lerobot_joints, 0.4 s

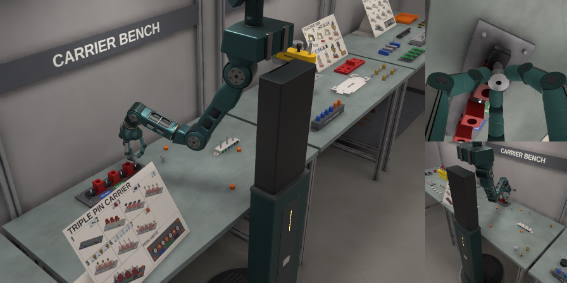R joints -23 23 90 -16 -79 -154, 529 168 83, -4 2 -100, -100 7 4, 21, tips 0 -16 151, 18 10 152, -17 10 151. Torso joints 791. Base. Camera -856 1192 1174, 57 -64 -52, -75 -66 -1
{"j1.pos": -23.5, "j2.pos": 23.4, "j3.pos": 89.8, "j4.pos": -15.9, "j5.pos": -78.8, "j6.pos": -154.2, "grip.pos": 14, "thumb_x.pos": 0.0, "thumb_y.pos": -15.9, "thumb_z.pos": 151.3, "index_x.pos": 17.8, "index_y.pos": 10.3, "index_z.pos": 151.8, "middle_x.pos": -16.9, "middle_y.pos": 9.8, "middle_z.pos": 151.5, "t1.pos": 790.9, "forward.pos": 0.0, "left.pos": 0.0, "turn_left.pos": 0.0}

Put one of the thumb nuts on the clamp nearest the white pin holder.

{"j1.pos": -23.5, "j2.pos": 23.0, "j3.pos": 89.0, "j4.pos": -16.1, "j5.pos": -77.7, "j6.pos": -153.8, "grip.pos": 4, "thumb_x.pos": 0.0, "thumb_y.pos": -6.5, "thumb_z.pos": 146.9, "index_x.pos": -0.1, "index_y.pos": 2.3, "index_z.pos": 142.0, "middle_x.pos": 0.1, "middle_y.pos": 4.8, "middle_z.pos": 143.5, "t1.pos": 790.9, "forward.pos": 0.0, "left.pos": 0.0, "turn_left.pos": 0.0}
